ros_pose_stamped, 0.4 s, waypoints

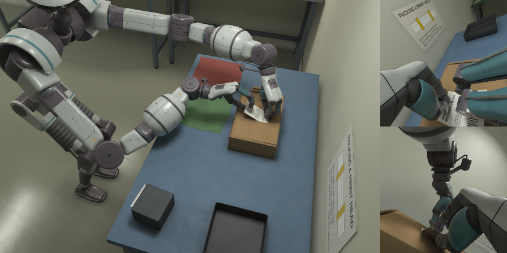R 934 33 982, 80 -2 -60, 60 -1 80, 21, tips 21 35 153, 30 77 155, 6 77 154. L 1026 30 955, 4 -6 -100, -64 76 -7, 0, tips 21 -50 152, 30 -64 155, 6 -63 154. Base. Camera 998 -1006 1939, -20 65 -74, 96 29 0
right_pose: {position: {x: 0.9341, y: 0.0325, z: 0.9815}, orientation: {x: 0.639, y: 0.625, z: 0.312, w: 0.322}}
right_gripper: {position: 0.0213}
right_thumb: {thumb_x: 0.0214, thumb_y: 0.0353, thumb_z: 0.1531}
right_index: {index_x: 0.0300, index_y: 0.0769, index_z: 0.1548}
right_middle: {middle_x: 0.0059, middle_y: 0.0771, middle_z: 0.1542}
left_pose: {position: {x: 1.0258, y: 0.0302, z: 0.9550}, orientation: {x: -0.344, y: 0.938, z: -0.035, w: 0.010}}
left_gripper: {position: 0.0000}
left_thumb: {thumb_x: 0.0212, thumb_y: -0.0502, thumb_z: 0.1519}
left_index: {index_x: 0.0302, index_y: -0.0642, index_z: 0.1547}
left_middle: {middle_x: 0.0061, middle_y: -0.0628, middle_z: 0.1538}
base: {forward: 0.0000, left: 0.0000, turn_left: 0.000}

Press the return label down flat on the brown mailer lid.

right_pose: {position: {x: 0.9328, y: 0.0325, z: 0.9816}, orientation: {x: 0.639, y: 0.625, z: 0.312, w: 0.322}}
right_gripper: {position: 0.0207}
right_thumb: {thumb_x: 0.0217, thumb_y: 0.0360, thumb_z: 0.1534}
right_index: {index_x: 0.0300, index_y: 0.0764, index_z: 0.1549}
right_middle: {middle_x: 0.0060, middle_y: 0.0765, middle_z: 0.1543}
left_pose: {position: {x: 1.0265, y: 0.0306, z: 0.9524}, orientation: {x: -0.344, y: 0.938, z: -0.035, w: 0.010}}
left_thumb: {thumb_x: 0.0211, thumb_y: -0.0531, thumb_z: 0.1508}
left_index: {index_x: 0.0302, index_y: -0.0622, index_z: 0.1537}
left_middle: {middle_x: 0.0061, middle_y: -0.0626, middle_z: 0.1537}
